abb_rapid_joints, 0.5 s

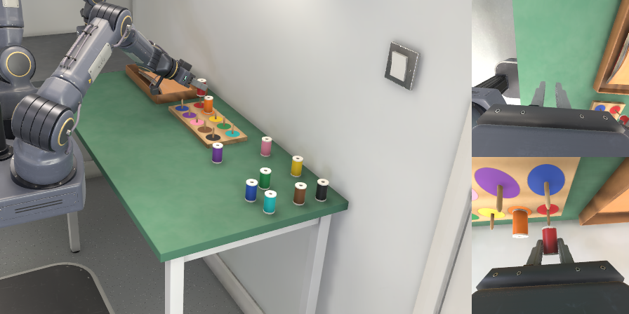R joints -46 75 -9 64 -88 36 -74, 653 187 872, 84 5 -54, -6 100 0, 29. L joints 13 5 -4 114 -22 58 -96, 351 349 932, 0 0 -100, 100 0 0, 20. Torso joints 457. Base. Camera -162 -1472 1617, 44 76 -48, 88 -48 6
T_ROB_R: MoveAbsJ [-45.7,74.9,-9.3,63.9,-87.9,36.1,-74.0], vmax, fine, tool0;
T_ROB_R: g_MoveTo 28.8;
T_ROB_L: MoveAbsJ [13.3,4.5,-3.8,113.7,-22.3,57.7,-95.7], vmax, fine, tool0;
T_ROB_L: g_MoveTo 19.9;
Set_torso [457.5];
Set_base [0.0,0.0,0.0];

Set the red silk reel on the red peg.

T_ROB_R: MoveAbsJ [-45.9,76.4,-10.2,63.9,-89.2,35.6,-71.5], vmax, fine, tool0;
T_ROB_R: g_MoveTo 23.1;
Set_base [0.1,0.1,0.0];
